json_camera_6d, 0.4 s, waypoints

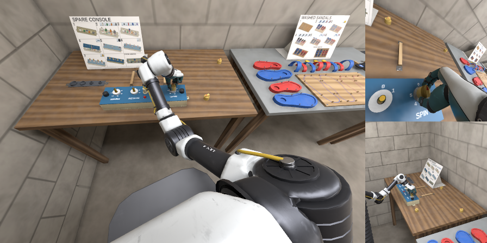R -56 -202 693, -3 55 84, 49 -72 49, 26, tips 15 26 124, 23 66 125, 6 67 125, -10 43 56, -22 41 51. Base. Head -25 52. Camera 554, 3 -55 -83
{"arm": {"position": [-0.056, -0.202, 0.693], "rotation": [-0.873, -0.423, 0.241, 0.486, -0.721, 0.493], "gripper": 0.026, "thumb": [0.015, 0.026, 0.124], "index": [0.023, 0.066, 0.125], "middle": [0.006, 0.067, 0.125], "ring": [-0.010, 0.043, 0.056], "little": [-0.022, 0.041, 0.051]}, "base": [0.000, 0.000, 0.000], "head": [-0.438, 0.909]}

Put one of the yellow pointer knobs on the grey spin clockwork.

{"arm": {"position": [-0.057, -0.193, 0.704], "rotation": [-0.873, -0.421, 0.244, 0.486, -0.719, 0.498], "gripper": 0.011, "thumb": [0.018, 0.054, 0.114], "index": [0.021, 0.052, 0.121], "middle": [0.006, 0.055, 0.121], "ring": [-0.011, 0.042, 0.056], "little": [-0.021, 0.041, 0.051]}, "base": [0.000, 0.000, 0.000], "head": [-0.419, 0.896]}
